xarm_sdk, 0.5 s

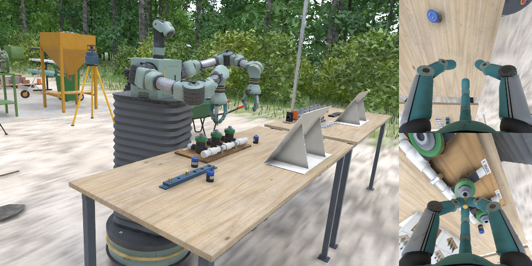R 411 -51 159, 1 3 -100, -19 98 3, 6, tips 0 -10 145, 9 5 146, -11 5 146. L 499 334 183, 0 0 -100, -96 -28 0, 42, tips 0 29 147, 25 -15 146, -25 -15 147. Base. Camera 922 -1572 484, -36 90 -24, 92 38 6
right.set_servo_cartesian([411.4, -50.8, 158.9, 178.3, 0.7, -169.3])
right.set_gripper_position(34)
right.move_thumb(0.0, -10.4, 145.0)
right.move_index(8.6, 5.2, 145.8)
right.move_middle(-10.7, 5.5, 146.2)
left.set_servo_cartesian([499.0, 333.5, 182.9, 179.8, -0.1, -73.6])
left.set_gripper_position(252)
left.move_thumb(0.0, 29.1, 146.7)
left.move_index(24.8, -14.6, 146.4)
left.move_middle(-25.5, -14.5, 146.6)
base.move(0.0, 0.0, 0.0)

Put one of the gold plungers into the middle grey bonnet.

right.set_servo_cartesian([411.0, -50.3, 129.6, 176.2, 1.9, -169.4])
right.set_gripper_position(0)
right.move_thumb(-1.0, -0.4, 140.0)
right.move_index(-5.4, -1.8, 137.8)
right.move_middle(4.7, -4.0, 136.5)
left.set_servo_cartesian([498.9, 333.4, 183.0, 179.8, 0.0, -73.6])
left.set_gripper_position(253)
left.move_index(25.1, -14.7, 146.5)
left.move_middle(-25.6, -14.5, 146.6)
base.move(-0.1, 0.0, 0.0)
